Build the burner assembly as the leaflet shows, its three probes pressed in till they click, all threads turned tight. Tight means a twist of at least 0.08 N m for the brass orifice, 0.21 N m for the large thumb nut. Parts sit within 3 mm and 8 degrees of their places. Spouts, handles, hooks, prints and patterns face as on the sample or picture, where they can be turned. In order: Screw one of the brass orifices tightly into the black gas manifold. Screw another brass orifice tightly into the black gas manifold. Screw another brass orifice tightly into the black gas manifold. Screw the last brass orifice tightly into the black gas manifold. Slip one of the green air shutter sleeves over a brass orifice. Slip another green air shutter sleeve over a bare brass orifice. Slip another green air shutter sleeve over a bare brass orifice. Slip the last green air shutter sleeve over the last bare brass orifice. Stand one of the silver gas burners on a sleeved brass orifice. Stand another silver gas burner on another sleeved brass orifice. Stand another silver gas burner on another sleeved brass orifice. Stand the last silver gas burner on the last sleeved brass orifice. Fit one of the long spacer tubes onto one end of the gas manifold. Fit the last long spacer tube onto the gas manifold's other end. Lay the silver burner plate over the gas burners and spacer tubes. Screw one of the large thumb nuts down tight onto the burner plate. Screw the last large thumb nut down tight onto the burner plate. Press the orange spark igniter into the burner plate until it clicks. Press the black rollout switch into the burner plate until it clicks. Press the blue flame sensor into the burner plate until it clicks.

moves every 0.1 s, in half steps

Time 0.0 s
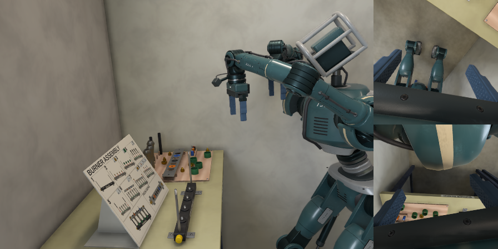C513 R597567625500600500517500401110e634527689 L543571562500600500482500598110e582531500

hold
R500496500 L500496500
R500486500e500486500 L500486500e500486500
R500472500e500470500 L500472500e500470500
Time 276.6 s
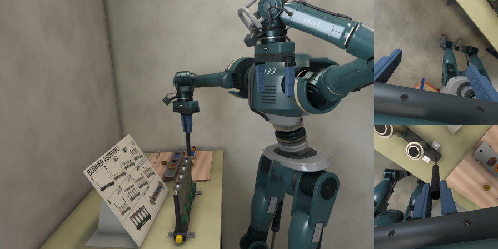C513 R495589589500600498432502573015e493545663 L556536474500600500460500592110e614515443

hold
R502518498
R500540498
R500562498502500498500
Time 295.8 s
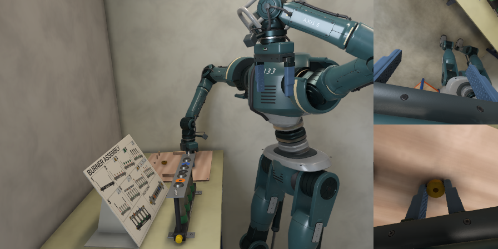C513 R494650657499600499539499408029e530541694 L556536474500600500460500592110e614515443

R500466492
R497448467500498500500
R495440440500494500500
R493438421500492500500
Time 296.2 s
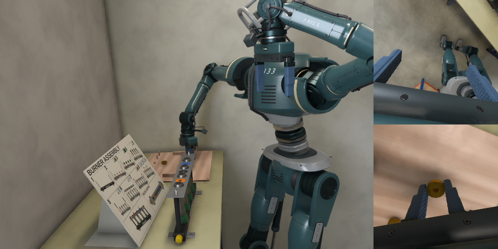C513 R494640650499600499541499409029e532539695 L556536474500600500460500592110e614515443

R493440410500492500500
R492440406500492500500
R492440406498492500500
R493440408498492500500
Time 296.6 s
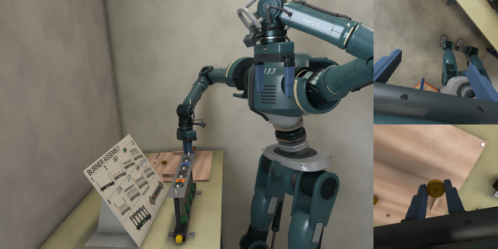C513 R492627630499600499546499411029e525542691 L556536474500600500460500592110e614515443

R493440408500490500500
R491442408500490500500
R492442406500492500500e427512449
R494440407500492500500
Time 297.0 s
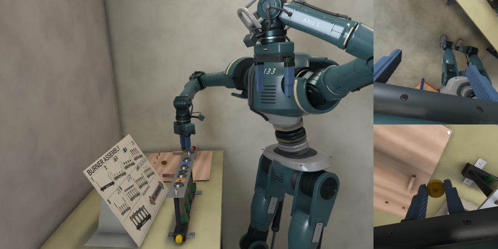C513 R491615611500600499552499415029e510547682 L556536474500600500460500592110e614515443

R493442408500492500500
R494452407500492500500
R492464404498490500500
R491478398498490500500
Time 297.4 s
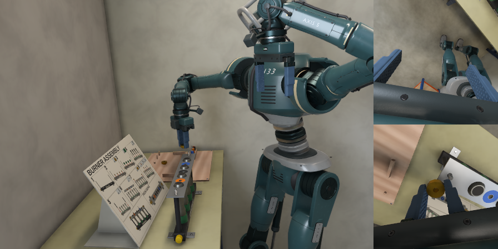C513 R489604591500600499558499418029e495548666 L556536474500600500460500592110e614515443

R492488394500490500500
R493494390500490500500
R493494390498490502500e462498393
R493494390498490502500
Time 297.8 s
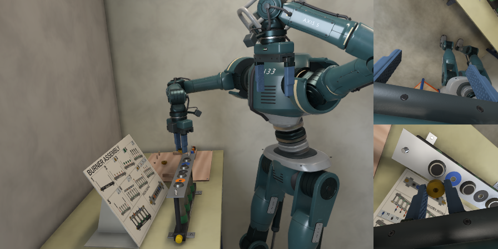C513 R487602568500600499564499423029e485549643 L555536474500600500460500592110e614515443

R493494390500490502500
R493496392500490500500
R491494392498490500500
R491494392498488500500
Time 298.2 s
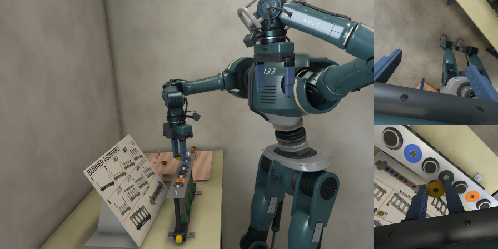C513 R486601547500600499568499427029e482549619 L556536474500600500460500592110e614515443

R493494390498488502500
R493496390500490502500
R491496390500490502500
R491496392498490500500
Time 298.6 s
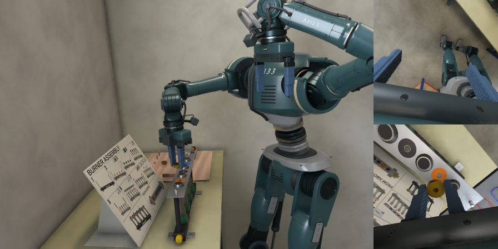C513 R484600521500600499575499433029e486547595 L556536474500600500460500592110e614515443

R492496394498490500500
R493496402498490502500
R492498414500492502500
R494504443500494502500
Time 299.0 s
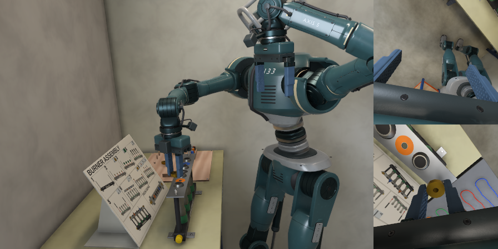C513 R482599500500600499579499439029e498545573 L556536474500600500460500592110e614515443

R496512472
R495512493
R496508499
hold
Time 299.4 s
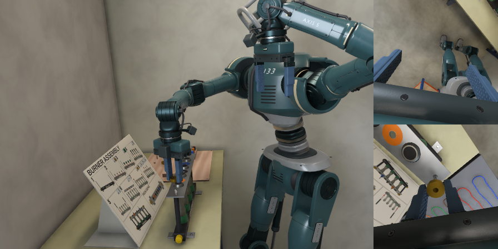C513 R482601496500600499580499440029e502545569 L555536474500600500461500592110e614515443

hold
hold
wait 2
R500514500
R500530502500500498500
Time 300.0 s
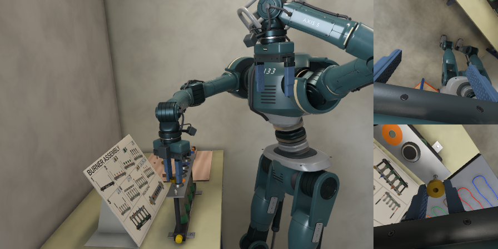C513 R482603496500600499580499440029e502546568 L556536474500600500460500592110e614515443

R500536502
R500532500
R500526500
R500520500
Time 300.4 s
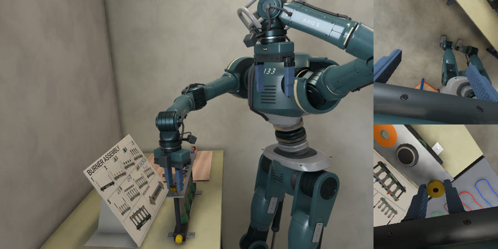C513 R481610496500600499580499440029e503549568 L556536474500600500460500592110e614515443

R500512500
hold
hold
R500502500500542500500
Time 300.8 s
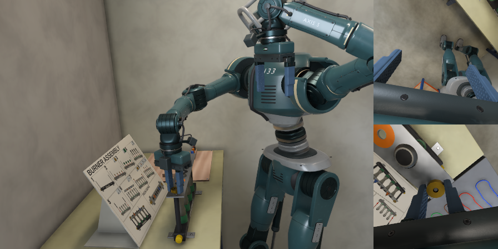C513 R482611496500600499578499437029e504550568 L556536474500600500460500592110e614515443

R500500500500586500500
R500500500500604500500
R500500500500606500500
R500500500500606500500
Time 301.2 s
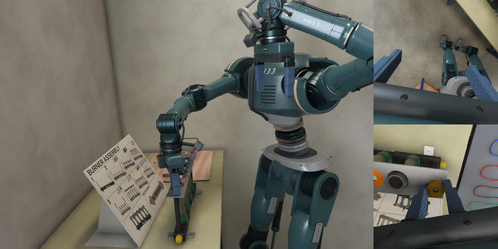C513 R482611496500600499514499401029e503550568 L556536474500600500460500592110e614515443

R500500500500606500500
R500500500500606500500
R500500500500606500500
R500500500500604500500
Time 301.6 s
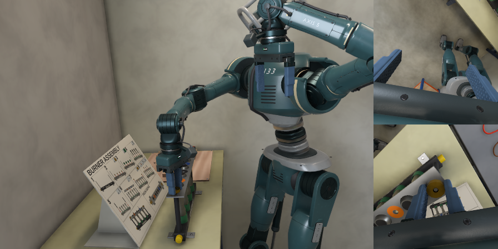C513 R482611496500600499440499420029e503550568 L556536474500600500460500592110e614515443

R500500500500604500500
R500500500500604500500
R500500500500606500500
R500502500500606500500
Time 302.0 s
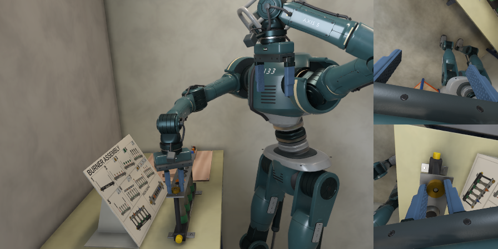C513 R482611496500600499401500484029e504550568 L556536474500600500460500592110e614515443

R500502500500606500500
R500502500500606500500e502508498
R500502500500606500500
R500502500500604500500
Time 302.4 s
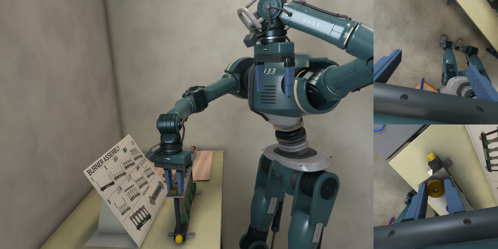C513 R482611496500600499419500558029e504551568 L556536474500600500460500592110e614515443

R500502500500604500500
R500502500500606500500
R500502500500606500500
R500502500500606500500
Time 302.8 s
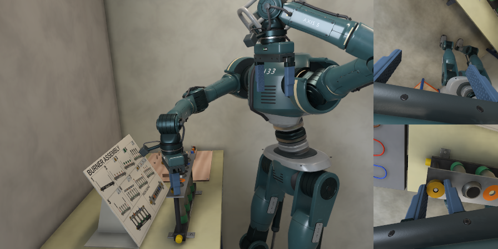C513 R482611496500600499482501598029e504552568 L556536474500600500460500592110e614515443

R500502500500606500500
R500502500500606500500
R500502500500606500500
R500502500500604500500
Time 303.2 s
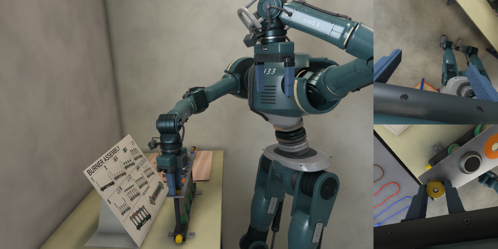C513 R482611496500600499556501583029e504552567 L556536474500600500460500592110e614515443

R500502500500598500500
R500502500500572500500
R500502500500542500510e502508502
R500502500500518500508
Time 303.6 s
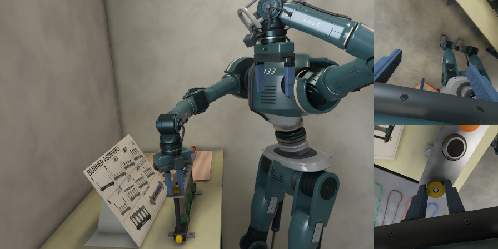C513 R482611496500600499586500551029e505553568 L556536474500600500460500592110e614515443

hold
hold
R500498500500492500500
R500498500500456500500
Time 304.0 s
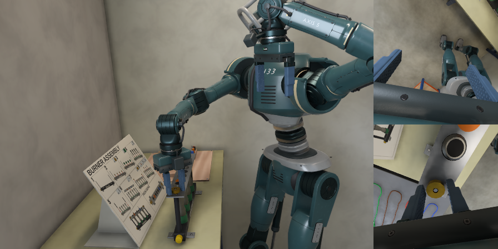C513 R482611496500600499585500553037e505553568 L556536474500600500460500592110e614515443

R500500500500416500500
R500500500500396500500
R500500500498394500500
R500500500498394500500
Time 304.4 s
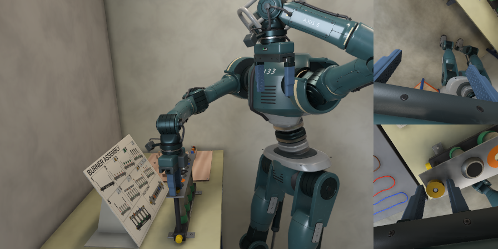C513 R482611496500600499526501597037e504553568 L556536474500600500460500592110e614515443

R498500502500392500500
R500500500500392500500
R500500498500392500500
R500500500500392502500
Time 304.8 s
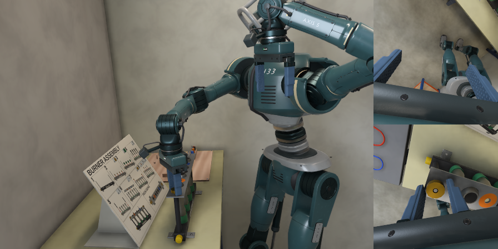C513 R481611496500600499449501586037e504552568 L556536474500600500460500592110e614515443

R500500500500392500500
R500500500500394500500
R500500500500394500500
R500500500498392500500
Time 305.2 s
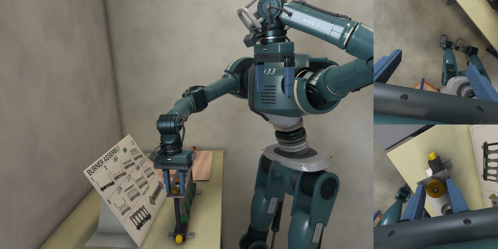C513 R482611496500600499403500524037e504551568 L556536474500600500460500592110e614515443

R500500500498392500500
R498500500500392500500
R498500500500394500500
R500500500500392500500
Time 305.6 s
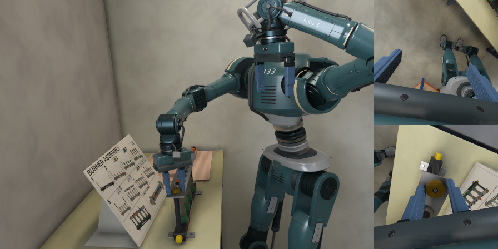C513 R481611496500600499415499448037e504551568 L556536474500600500460500592110e614515443

R500500500500392500500
R500500500500394500500
R500500500500392500500
R500500500500392500500
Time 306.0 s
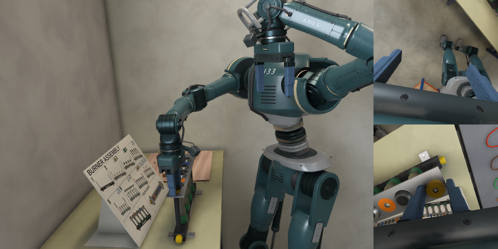C513 R481611496500600499477499403037e504550568 L556536474500600500460500592110e614515443

R500498500500392500500
R502498500500394500500
R500500500500392500500
R500500500500392500500
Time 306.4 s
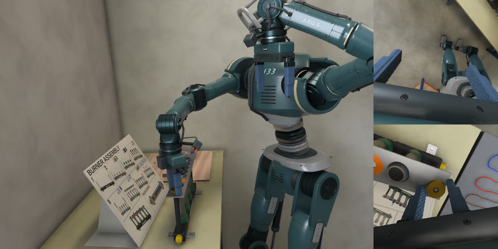C513 R481611496501600499553499415037e504550568 L556536474500600500460500592110e614515443

R500500500500398500500
R500500500500426500500
R500500500500460500464
R500500500500484500500
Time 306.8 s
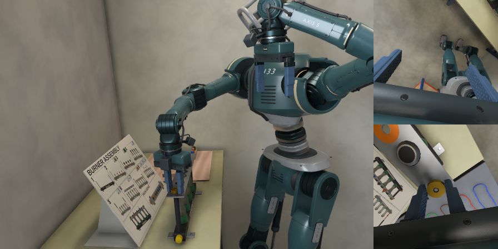C513 R482611496501600499585499448030e504549568 L556536474500600500460500592110e614515443

hold
hold
hold
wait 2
R500500500500544500500
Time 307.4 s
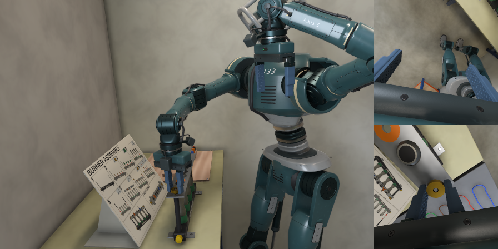C513 R482611496501600499584499446029e504549568 L556536474500600500460500592110e614515443

R500502500500588500500
R500502500500606500500e501512504
R500502500500608500500
R500502500500608500500
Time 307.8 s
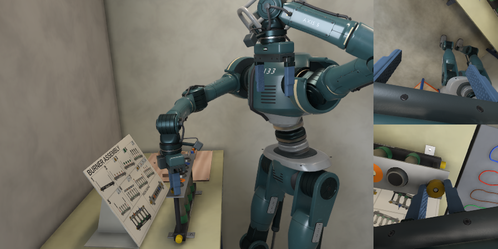C513 R482611496500600499532499405029e504551568 L556536474500600500460500592110e614515443

R500502500500608500500
R500502500500608500500
R500502500500608500500
R500502500500606500500
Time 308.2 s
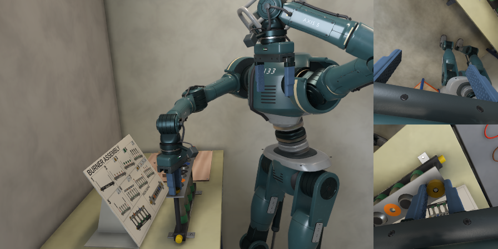C513 R482611496500600499446499416029e504551568 L556536474500600500460500592110e614515443

R500502500500606500500
R500502500500608500500
R500502500500608500500
R500502500500608500500
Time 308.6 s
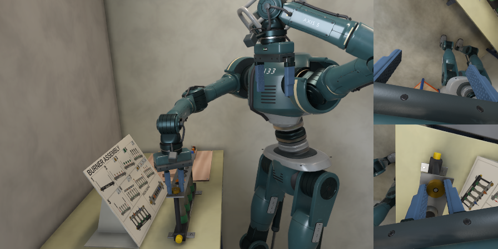C513 R482611496500600499405499469029e504551568 L556536474500600500460500592110e614515443

R500502500500608500500
R500502500500608500500
R500502500500608500500
R500502500500608500500
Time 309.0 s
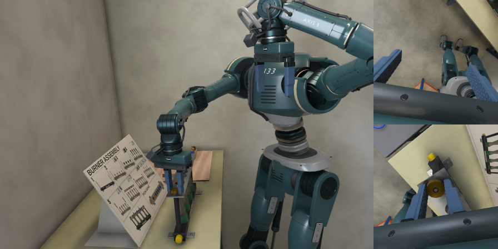C513 R482611496500600499417500555029e504552568 L556536474500600500460500592110e614515443

R500502500500606498500
R500502500500606498500
R500502500500608500500
R500502500500608500500
